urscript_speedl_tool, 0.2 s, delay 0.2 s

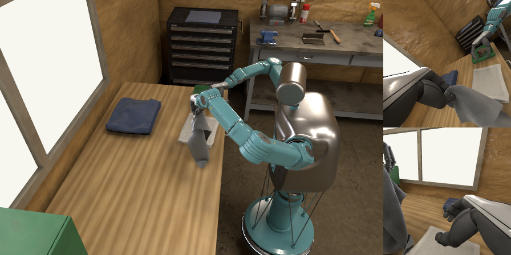R 122 946 1364, -30 73 -61, -95 -24 18, 39, tips 15 20 124, 21 74 125, 4 74 125. L 27 823 1101, -9 98 17, 45 19 -87, 0, tips 22 -44 123, 22 -58 126, 5 -49 123. Base. Camera 1979, 0 64 77, 100 -1 0

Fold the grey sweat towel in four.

speedl(in_tool([0.000, 0.000, 0.000, 0.00, 0.00, 0.00]), a=5) # right
rq_move(151) # right
set_thumb([0.000, 0.000, 0.000]) # right
set_index([0.000, 0.000, 0.000]) # right
set_middle([0.000, 0.000, 0.000]) # right
speedl(in_tool([-0.012, 0.005, 0.001, 0.12, -0.09, -0.36]), a=5) # left
rq_move(255) # left
set_thumb([0.000, 0.000, 0.000]) # left
set_index([0.000, 0.000, 0.000]) # left
set_middle([0.000, 0.000, 0.000]) # left
set_base([0.000, 0.000, 0.00])
